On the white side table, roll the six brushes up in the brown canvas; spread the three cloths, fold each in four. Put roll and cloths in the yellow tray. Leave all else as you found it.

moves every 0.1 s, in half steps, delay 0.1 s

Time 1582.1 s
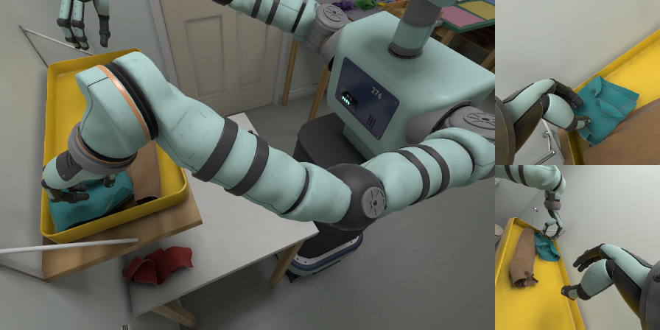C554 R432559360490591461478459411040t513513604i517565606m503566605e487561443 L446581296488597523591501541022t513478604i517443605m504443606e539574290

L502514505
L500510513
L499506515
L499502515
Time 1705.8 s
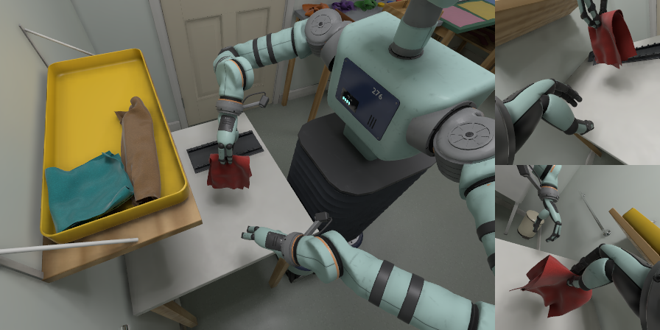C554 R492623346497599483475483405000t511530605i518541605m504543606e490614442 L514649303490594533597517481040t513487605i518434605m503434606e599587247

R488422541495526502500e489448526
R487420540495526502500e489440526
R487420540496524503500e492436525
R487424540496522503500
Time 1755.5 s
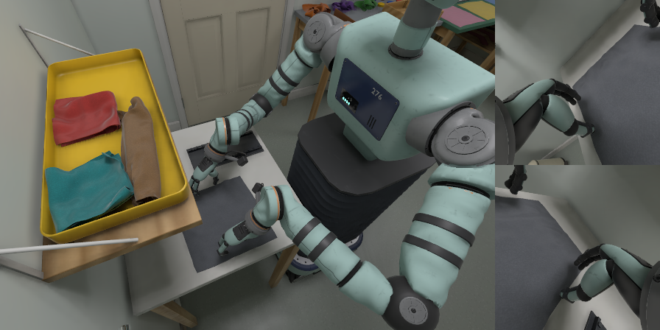C554 R473666349502600497417500444050t513508604i518570605m504570605e518649428 L497666305499600503588499548050t513492605i518429605m503429605e573618263

R506496505500516500500 L503496504500502500500
R504498504500512500500 L503496504
hold
hold
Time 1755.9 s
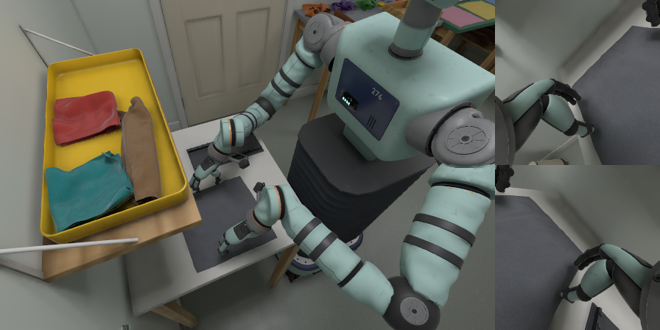C554 R474666350502600497412500453050t513508604i518570605m504570605e521651426 L498666306499600503588499547050t513492605i518429605m503429605e573618263

R502500501 L502502501
R502506501502500501500 L502506501
R502510501 L501510503
R503512499 L501512503
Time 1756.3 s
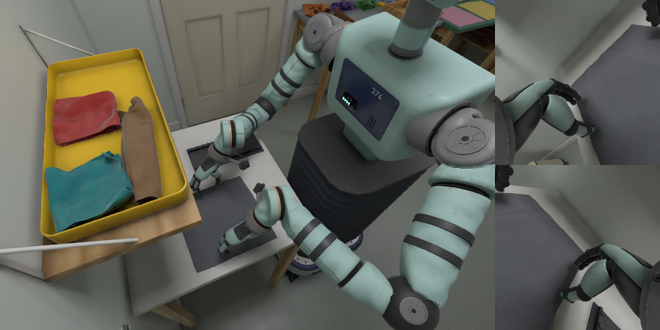C554 R474667350501600497412500453050t513508604i518570605m504570605e521651426 L498667306499600503588499547050t513492605i518429605m503429605e573618263

R503514499 L502514501
R503516499502500501500 L502516501e499502502
R503514499 L501516503497500501500
R503512499 L502512501
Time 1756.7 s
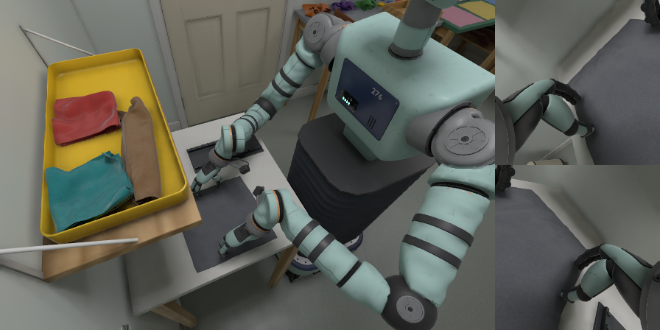C554 R475671349501600498412500453050t513508604i518570605m504570605e522652426 L498671306499600503588500547050t513492605i518429605m503429605e573620264

R503510499 L504510502
R503506499 L502506501
hold
hold
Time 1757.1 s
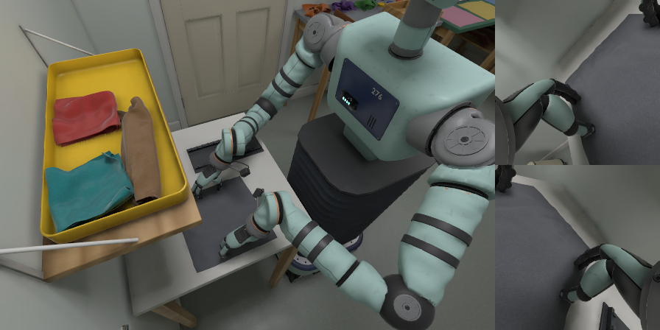C554 R475674349501600498412500453050t513508604i518570605m504570605e522652427 L498674306499600502588500547050t513492605i518429605m503429605e574621265

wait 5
R502498501
R502500501 L500498500
L500500500
R501500503m500501500 L502500501
hold
Lm500500501
R502502501t500506500i500495500m500495500 Lt500494500i500505500m500505501
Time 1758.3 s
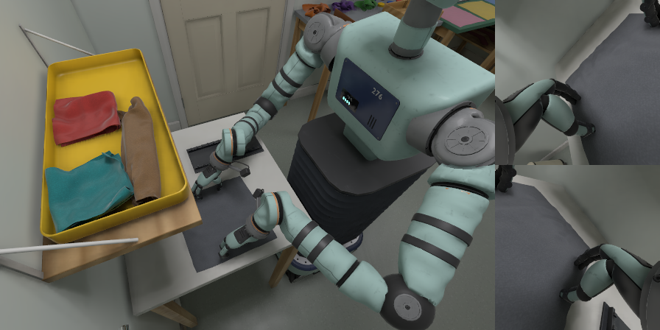C554 R475674349501600498412500453050t513508604i518570605m504570605e522652427 L498674306499600502588500547050t513492605i518429605m503429605e574621265

L502500501
R501500503i500495500 Lm500505500
Rt500505500i500495500m500496500 Lt500496500i500505500m500505500
Ri500495500m500496500 Lt500496500i500505500m500505500
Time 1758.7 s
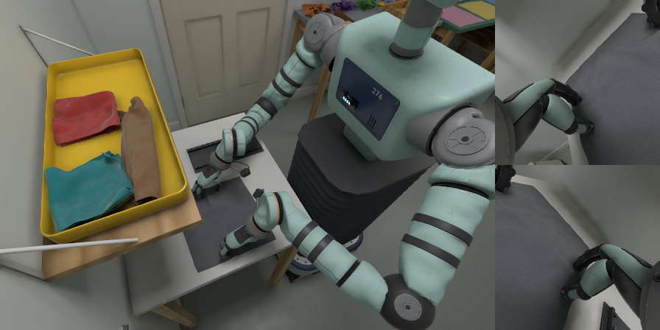C554 R475674349501600498412500453041t513513604i517566605m504566605e522652427 L498674305498600502588501547041t513487605i518434605m503433605e574621265

Rt500504500i500495500m500496500 Li500505500m500505500
Rt500504500i500495500m500496501 Lt500496500i500506500m500505500
R502502501t500504500i500495500m500496501 Lt500496500i500506500m500504500
Rt500504500i500495500m500496500 Lt500495500i500506500m500504500
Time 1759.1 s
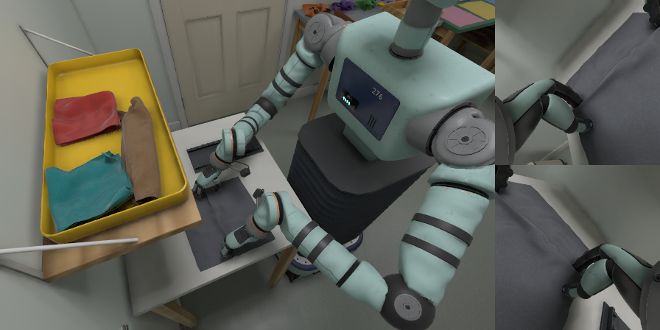C554 R475674349501600498412500453032t513516604i517560605m504562605e522652427 L498674306499600502588500547031t513484605i518441606m503439605e574621265

Rt500504500i500495500m500495500 Lt500495500i500506500m500504501
Rt500504500i500495500m500496500 Lt500495500i500506500m500504501
R499500502t500504500i500494500m500496500 Lt500495500i500506500m500505500
Rt500504500i500494500m500496500 Lt500495500i500506500m500505500
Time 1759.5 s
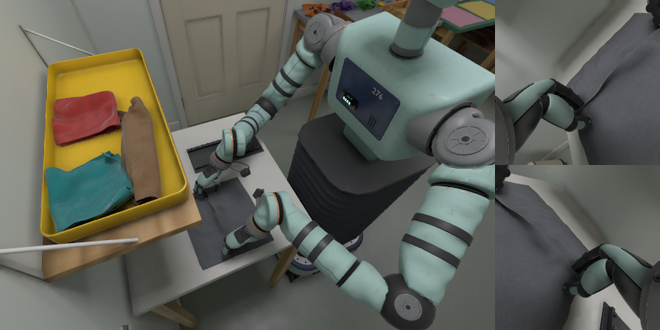C554 R475674349501600498412500453023t513520604i517554606m504556605e522652427 L498674305499600502588500547021t513479605i518447606m503444605e574621265

Rt500505500i500494500m500496500 Lt500495500i500506500m500505500
Rt500505500i500494500m500496501 Lt500494499i500507499m500505500
R502502501t500505500i500494500m500496501 Lt500494499i500507499m500505500
Rt500505500i500493500m500496500 L502500501t500495500i500506499m500505500
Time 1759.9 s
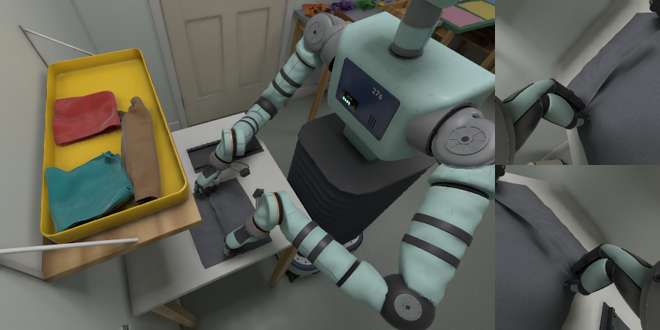C554 R475674349501600498412500453013t513524605i517548606m504551605e522652427 L498674306499600502588500547008t513474604i518455605m503451605e574621265

Rt500505500i500493499m500495500 Lt500496500i500505499m500504500
R502500501t500505500i500493498m500495500 Lt500496500i500505499m500504500
R501500503t500505500m500495500 Lt500494500m500504501
Rt500506500m500495500 Lt500495500m500505501
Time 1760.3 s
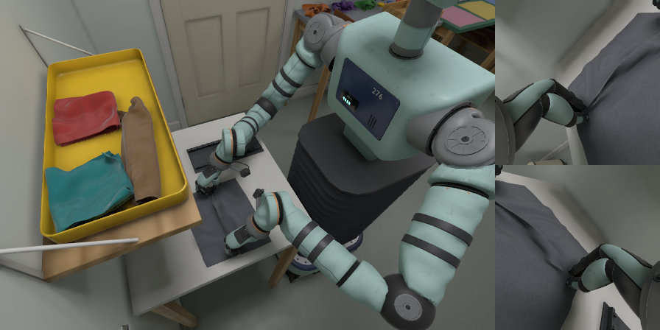C554 R475674349501600498412500453002t513529605i518541605m504545605e522652426 L498674306499600502588500547002t513471605i518458606m503456605e574621265

R502502501t500507499i500497499m500495500 Lt500499500m500505500
Rt500502499m500495500 Lt500492498i499505498m500502499
Rt500507498i499498499m500498499 Lt501483494i498510495m500504497
Rt501516495i499493497m500497498 Lt502475491i498515493m501506496
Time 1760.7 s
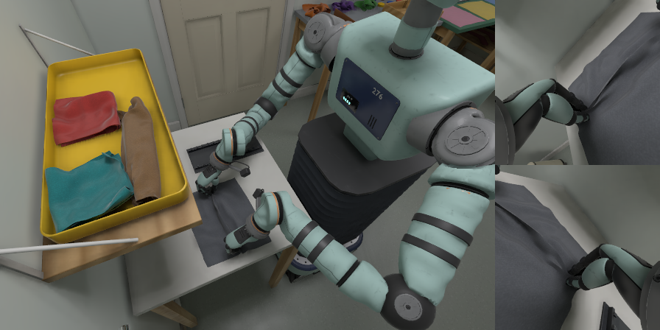C554 R475674349501600498412500453000t513529605i518542605m504541606e522652426 L498674305499600502588500547000t513471606i518458605m503459606e574621265

R501502503t502523492i498488495m500495497 Lt503474489i498516492m501507496
Rt503525490i498486494m500494496 Lt503475490i499517492
hold
Rt503525490m501492496
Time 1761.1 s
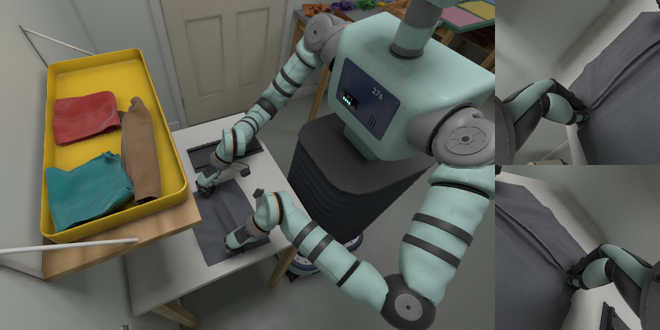C554 R475674349501600498412500453000t513531605i520541605m503542605e522652427 L498674305499600502588500547000t513470605i518458605m504459605e574621265

Ri496487494
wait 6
R500504500
hold
R502502501
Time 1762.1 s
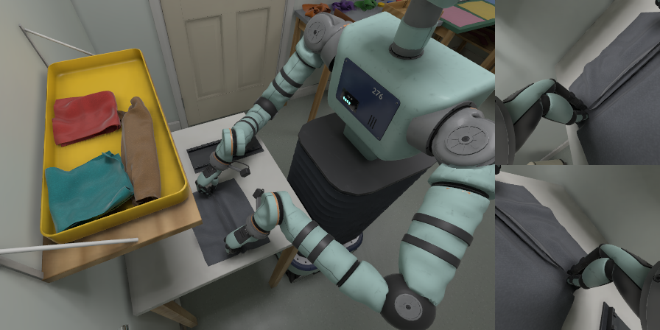C554 R475674349501600498412500453000t513532605i520541605m504542606e522652426 L498674306499600502588500547000t513470605i518458605m504459605e574621265

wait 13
R501500503 L501496503501502498500
R501494503 L501492503
R501488503501500498500 L502486501501500498500
R504482502502500496500 L504480502502500496500
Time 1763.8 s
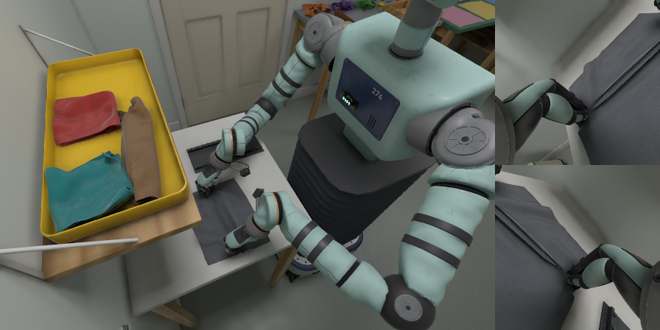C554 R475673349501600499412500453000t513532605i520541605m505542606e522652427 L498673306500600502589499546000t513470605i518458605m504459605e573621265

R507476504501502494500 L504476504502502496500
R506474505501502494500i496486493 L504476504503502495500
R504476504501502494500e491492491 L505474503504500496500
R505476503501500494500e483490494 L504474502505500494500
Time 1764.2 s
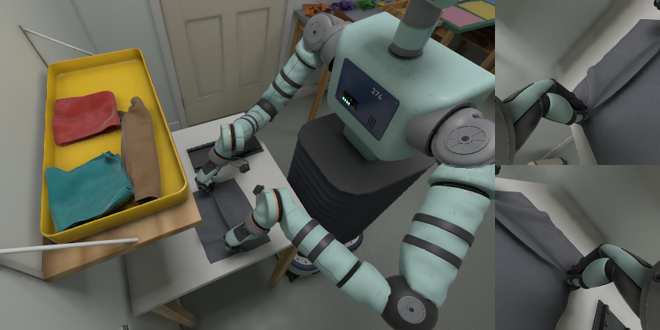C554 R476669350505600499411504454000t513532605i520541605m505542606e523652424 L498669306503600504589496546000t513469605i518458605m504459605e573618264

R507472504504500493500e480488495 L505474503504502493500
R510470507504502491500e485490490 L508472506504502491500
R513468509505502489500e485488490 L513466509505502489500
R520466510504500488500e483486489 L518464509506504487500
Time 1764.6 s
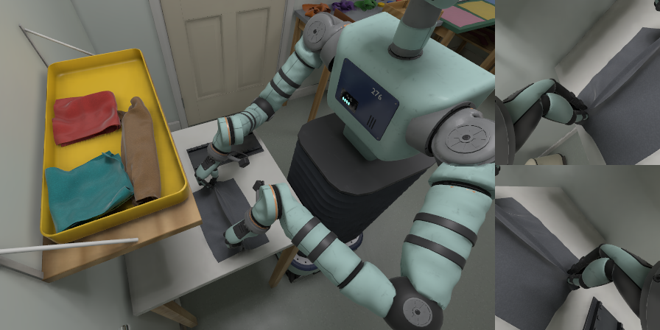C554 R477664351511599501411510455000t513533605i519542606m505542606e519650423 L499663307508599508589490545000t513469605i518458605m504459605e572614262

R523462512504502487500e490490484 L520464510508504488500
R524464514508502484500e490490479 L522464513507502486500
R525466512508500484500e483486485 L522464513508502484500
R525466512506500483500e476480495 L523466512508502484500
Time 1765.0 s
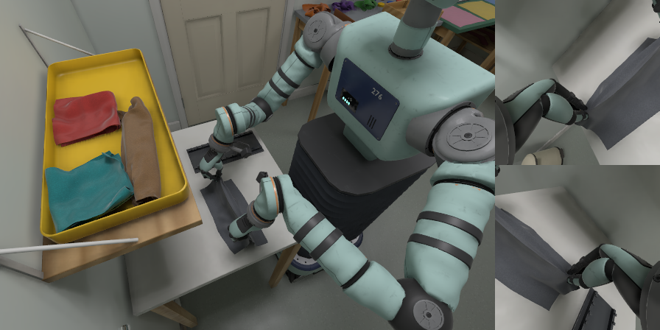C554 R482657353521598505412521456000t513533605i519542606m505542606e517648420 L504656309517598512588479542000t513469605i518458605m504459605e571609260

R527470513506502483500e465474507 L522470513507502486500
R526474515507502486500e451464522 L524474514509502487500
R526478515507500486500e441452533 L525478512510502485500
R529480514506500483500e442444536 L527482513508502484500
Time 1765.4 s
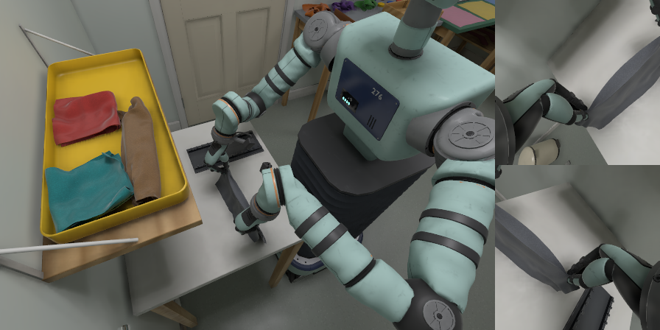C554 R488651356531594509415532458000t513533605i519542606m505542606e510642422 L509650312528594518586467539000t512469605i518458605m504459605e570603259

R531482518505502480500e447444534 L528484516508502484500
R533484519507502481500e455446531 L530484517510502485500
R533484519507500481500e460446527 L532484516510502485500
R533484519507500481500e468450524 L530484515508500484500
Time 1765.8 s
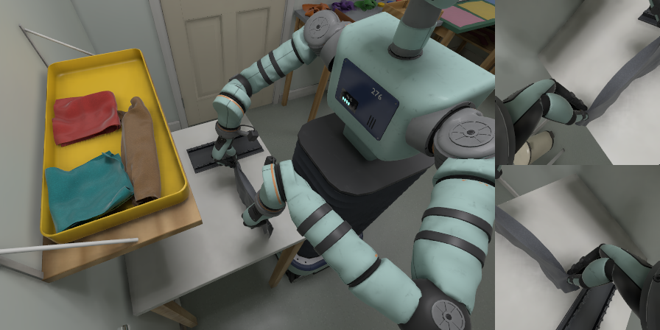C554 R495647359543589514419544461000t513533605i519542606m505542606e498630430 L516647315539589524582454535000t512469605i518458605m504459605e570600258

R532488516506502483500e477460520 L529488514507500486500
R529488514504502484500e485472513 L525490512508502488500
R521492511504500488500 L521492511507502490500
R516494508502500492500 L516494508504500493500
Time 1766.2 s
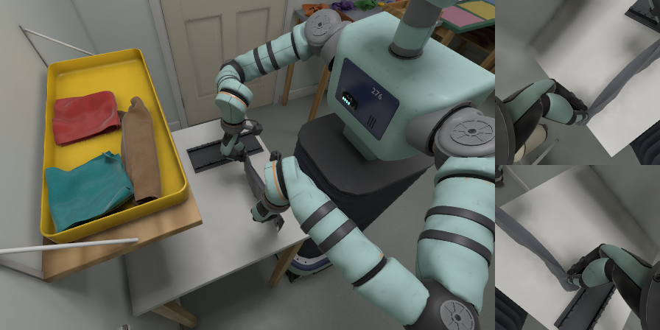C554 R502645363553583517425555463000t513533605i519542606m505542606e492621434 L522644318548583529577444531000t512469605i518458605m504459605e570597258

hold
R503496504501500498500 L504496502501500498500
hold
R502498501
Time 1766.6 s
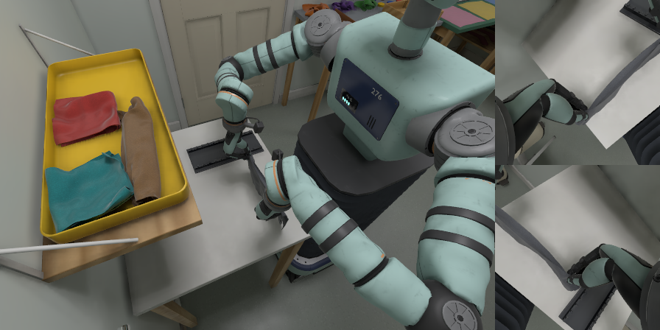C554 R504644364556581518427558464000t513533605i519542606m505542606e492620435 L524644319551580530575441530000t512469605i518458605m504459605e570597257

hold
hold
hold
hold
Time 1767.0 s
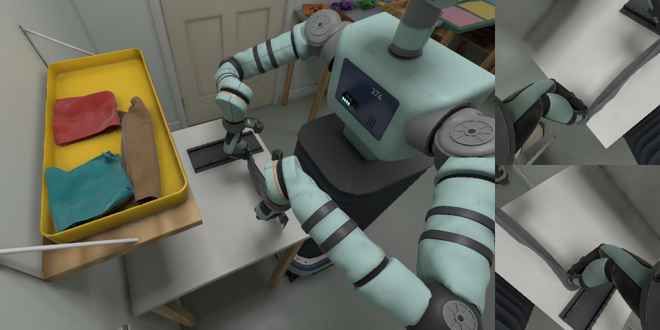C554 R504644364556581518427559464000t513533605i519542606m505542606e492619435 L524643319551580530575441530000t512469605i518458605m504459605e570597257

hold
hold
hold
hold
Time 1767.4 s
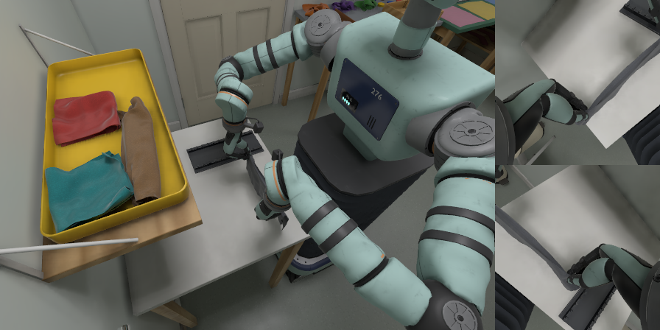C554 R504644364556581518428559464000t513533605i519542606m505542606e492619435 L524643319551580530575441530000t512469605i518458605m504459605e570597257

hold
hold
hold
hold
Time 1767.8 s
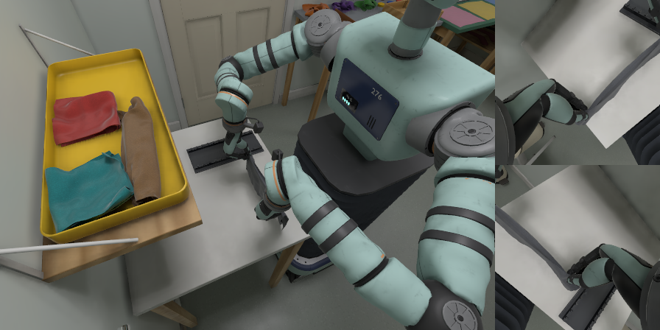C554 R504644364556581518428559464000t513533605i519542606m505542606e492619435 L524643319551580530575441530000t512469605i518458605m504459605e570597257

hold
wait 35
R500504500 L499506502
R496512498 L496514500
R493518496 L493520496
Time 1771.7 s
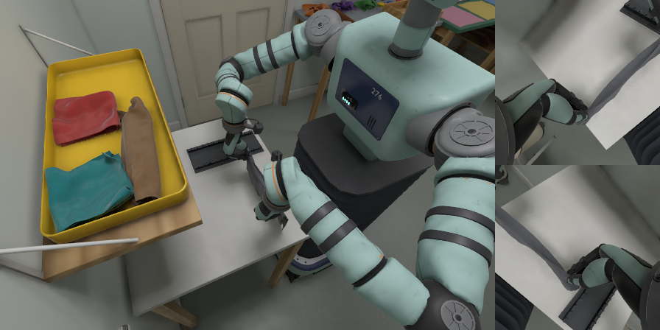C554 R504645364556581518428559464000t513533605i519542606m505542606e492620435 L524645319551580530575441530000t512469605i518458605m504459605e570597257

R491522496 L491524496
R488522496 L489524495
R488522496 L487520494
R487518494 L485518495
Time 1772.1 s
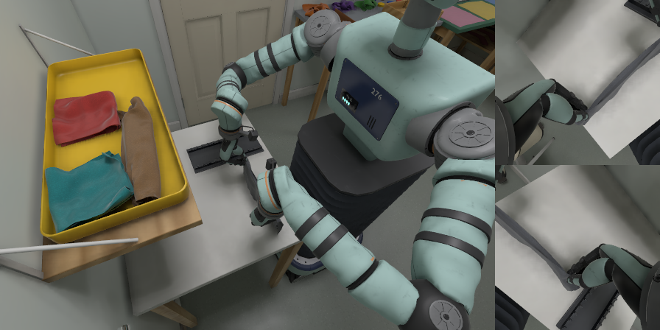C554 R501650363556581518428559464000t513533605i519542606m505542606e494624434 L521650318552580530575441530000t512469605i518458605m504459605e570601258

R482514491 L483516494
R478512491e504506491 L479512492
R476512490e503504490 L476512490
R476512490 L474512489
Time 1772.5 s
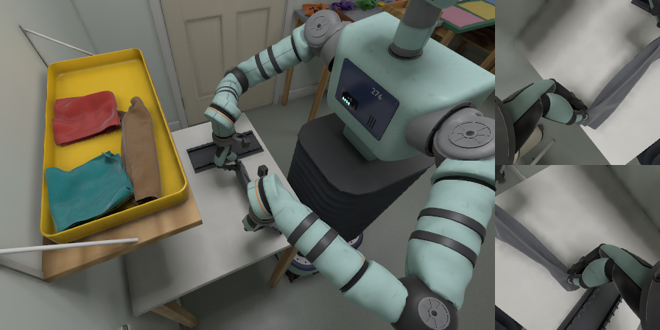C554 R496654361556580518428559464000t513533605i519542606m505542606e496627432 L516654316552580530575441530000t512469605i518458605m504459605e569604260

R476514490 L475514488
R477516488 L477516488
R479518489 L478516491
R478518491 L478518491
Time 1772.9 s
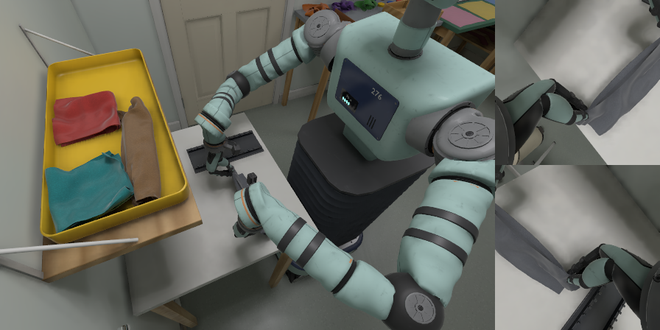C554 R490658358557580518428559464000t513533605i519542606m505542606e497629429 L510658313552580530575441529000t512469605i518458605m504459605e567607262

R478520491 L478522491
R479520489 L479522489
R478520491e513516478 L479520489
R479518492 L479516492
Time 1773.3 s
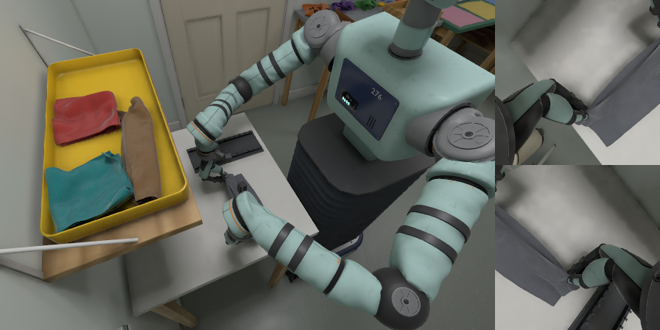C554 R485663355557580518428559464000t513533605i519542606m505542606e499631426 L505664311552580530575440529000t512469605i518458605m504459605e564610265

R481516493 L481514493
R483512494 L481514493
R484512492 L484512492
R484512492 L484510492
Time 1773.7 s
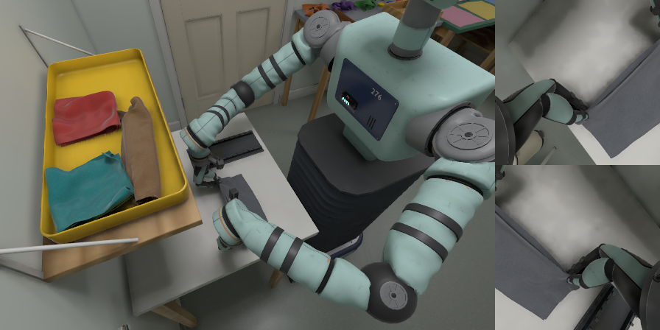C554 R480668353557580518428559464000t513533605i519542606m505542606e501633422 L500668309552580530575441529000t512469605i518458605m504459605e562612268

R483510494 L484510492
R483510494 L483510494
R486508493 L483510494
R487506494 L487508496
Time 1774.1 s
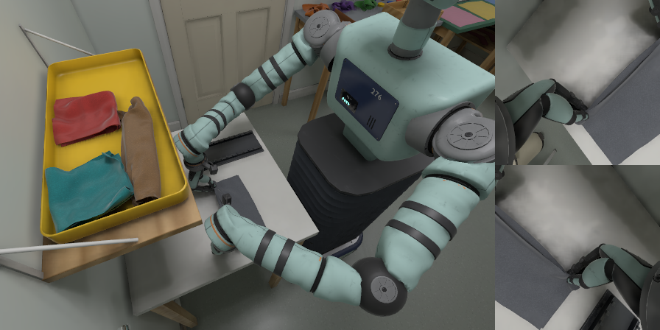C554 R476671352557580518428559464000t513533605i519542606m505542606e501633419 L496671307552580530575441530000t512469605i518458605m504459605e560614270

R488506496 L488506496
R492504498 L491502496
R495500497 L495500497
hold
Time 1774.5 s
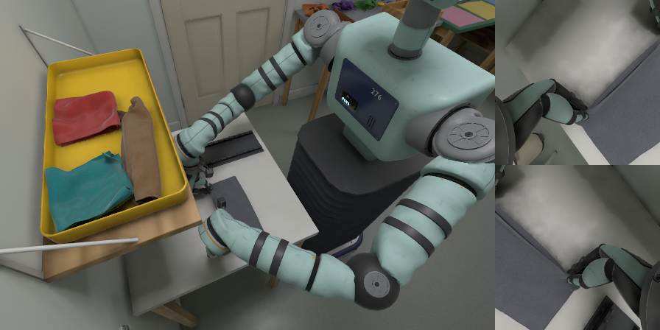C554 R473673350556580518428559464000t513533605i519542606m505542606e501632416 L493672305551580530575441530000t512469605i518458605m504459605e558614272

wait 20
Rt502523490i497485493 Lt503477490i498515493m500506496
Rt501512495i498495497m499500498 Lt502487494i499505497m499499498
Rt501495499i500512501m499512500 Lt501503498i500490500m499487500
Rt501486499i500512499m499518500 Lt501512499i500482500m499486500
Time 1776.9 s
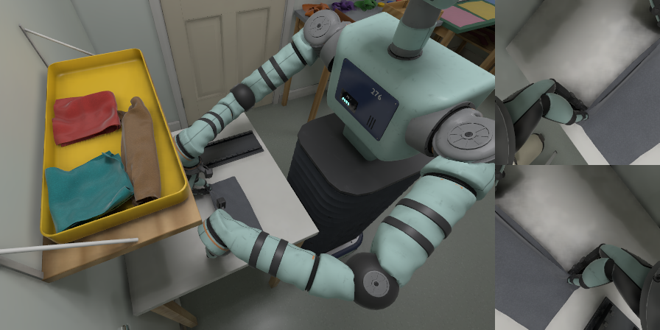C554 R473673350556581518428559464000t512533605i518543606m504543606e501632416 L493673305551580530575441530000t512469605i517458605m504458605e558614273

Rt501483500i499518499m500515499 Lt500515500i500481500m500484500
Rt500487500i499512499m500513500 Lt500512501i500487500m500486501
Rt500494500i500506500m500512500 Lt500505500m500486501
Rt500499500i500503501m500511501 Lt500501500m500488501
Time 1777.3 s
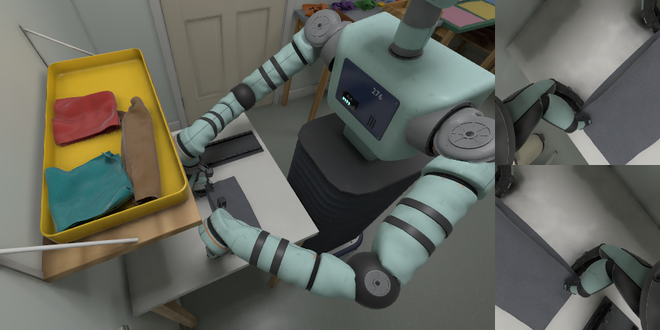C554 R473672350556581518427558464025t513519604i517558605m504555604e501632416 L494672306551581530575441530025t513481604i518442605m504446604e558614273

Rm500511502 Li500496500m500488501
Ri500503501m500511503 Lm500488502
Rm499511503 Li500496501m500488503
Ri501504501m499512503 Li500496501m500487503
L500504500
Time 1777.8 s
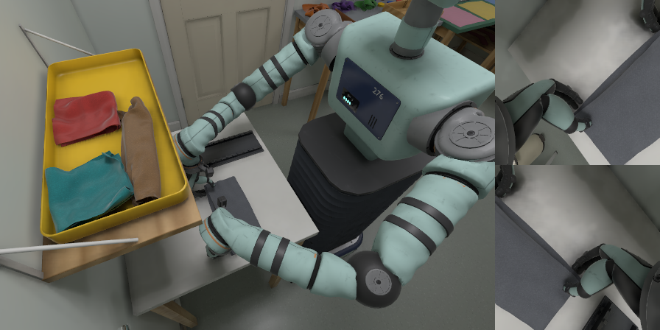C554 R473672350556581518427558464029t513518604i517559605m504559604e501631416 L493672306551581530575442530029t513482604i518440605m504441604e558614273

R499502502m499512502 L500502500i500496501m499487503
Ri500504500
R499502502m500511502 L500502500
R500500500 L500502500
R500500500 L501500498
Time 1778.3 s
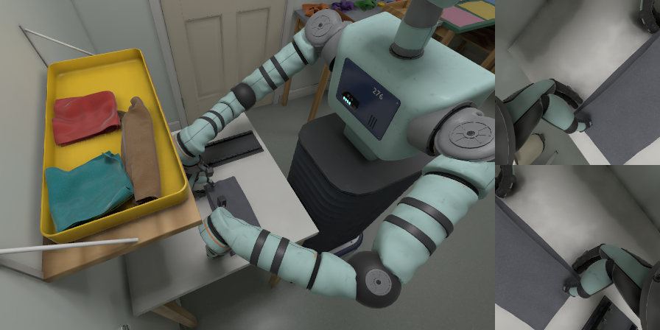C554 R473671350556581518427558464030t513518604i518561605m503561605e501631416 L493671306551581530575442530031t513482604i518438606m503439605e558614273

R499498502 L501498498500500500500i500498500
R495496502497498501500i500501500 L498496495501500503500
R489494504496496504500i500499500 L495494488499502506500i500501500m500492502
R484490505494494508500i500498500m500506502 L492490485497502510500i500503500
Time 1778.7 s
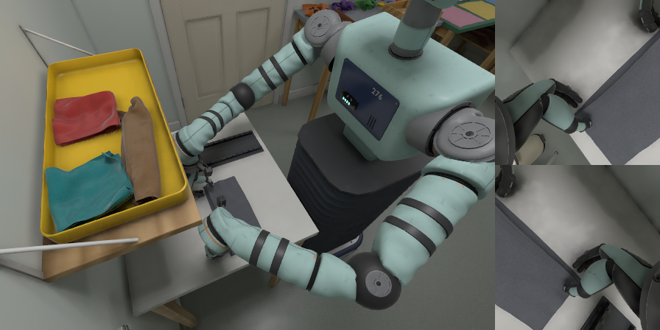C554 R472671350555581518427558463033t513518604i518563605m503564606e500631416 L493671305550581530576442530034t513482604i518436606m503436606e558614272

R482486504492492512500 L491486482496502513500m500496501
R485482504490492515500i500498500m500500501 L494484486496504516500m501500500e515508492
R491480504489492517500t500494500i500505500m500499498 L498482490496504516500t500505500i500496499m500502498
R502480505488490519500t500493500i500506500 L504482497496504518500m500503498
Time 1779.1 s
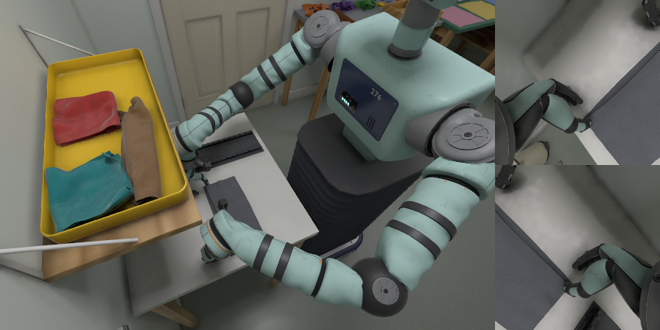C554 R468669351547587516425549456035t513518604i518561605m503569607e500631419 L490669301543586527582451529035t513482604i518439606m503430607e561614270

R506478505487490521500i500506500m500499498 L507480504496504522500i500496500m500503499
R509474504487490522500 L509476504495504524500
R513472504486488524500 L511476505495504524500m500501500
R515474505486488524500 L513476506495504524500
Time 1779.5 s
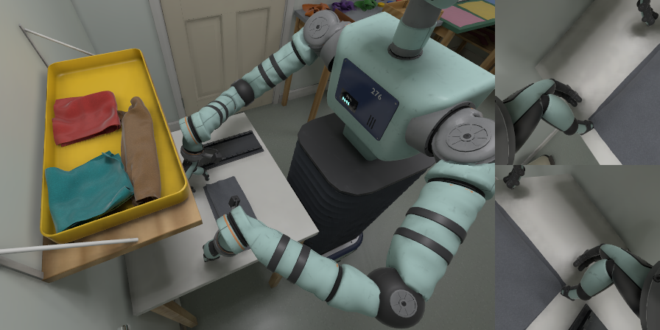C554 R468664351531594510422531446043t513512604i518567605m503568605e501634426 L491665301529593522590466528040t513487604i518435605m503434606e567615265

R514476507487488522500 L515476505494506521500
R513482506489486517500e513514522 L515480505496506518500
R513488506493484510500 L513482506498506517500
R512494504497482505500 L513484506500508513500
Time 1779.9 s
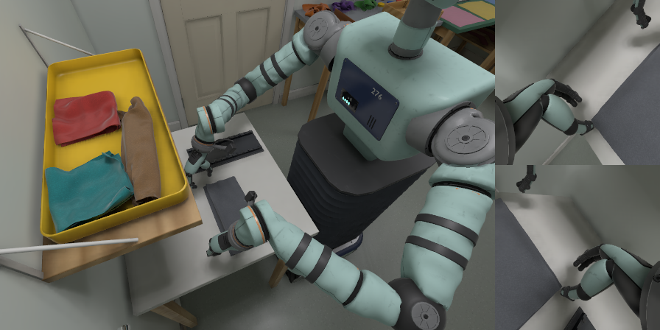C554 R470660352514599503424512436044t513511604i518567605m503568605e504637433 L493660302513598517595483526040t513487604i518435605m503434605e574615262

R511498501499480502500 L513486504502508510500
R514500498498478499500 L516486504502508510500
R518500496498476499500 L518486504502510510500
R520500492499472502500 L520486505503510508500
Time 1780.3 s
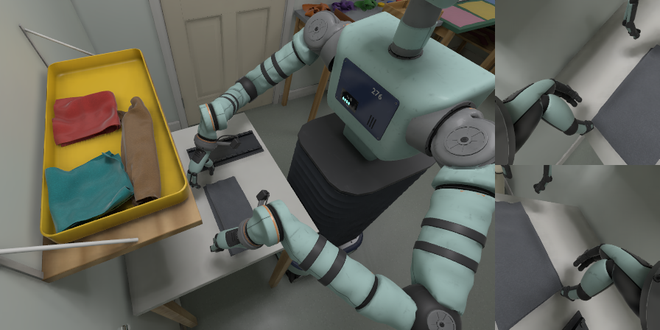C554 R473659352511599503435510425044t513511604i518567605m503568605e505638435 L495657303505598517598492520040t513487604i518435605m503434605e579616259

R521500490499470502500 L521486504503510508500
R521500488497470501500 L521488504504512509500
R522500487497468501500 L521486502504512509500
R524500483497466501500 L523486503504512509500
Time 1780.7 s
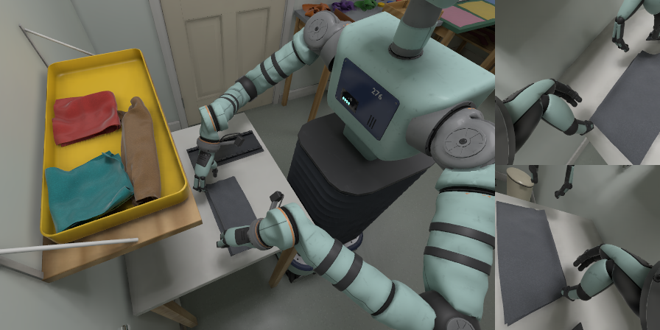C554 R477660350509599504453508412044t513511604i518567605m503568605e504637435 L499655303500598519599498511040t513487604i518435605m503434605e585616257

R525500481497466501500 L523488503505512507500
R525500481497466501500 L523490503505512507500
R527502482497466501500 L523490503504512509500
R527502482497466501500e504504479 L523488503505512507500
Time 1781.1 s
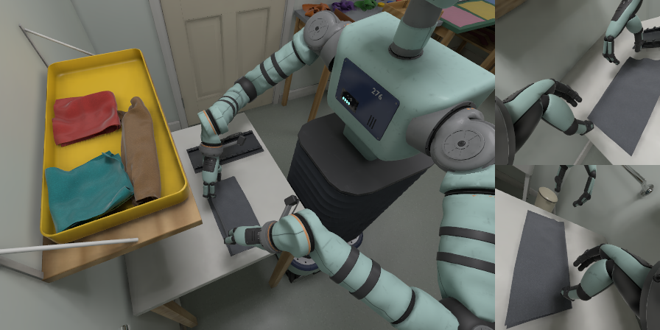C554 R482661345507600505477506403044t513511604i518567605m503568605e504637433 L504653304495597523600504502040t513487604i518435605m503434605e592615254

R525500481497466501500 L523488503505510507500
R525500481496468503500 L523490503504510506500
R522502482495468502500 L521492502504512506500
R522502482497470501500 L521492502506510505500
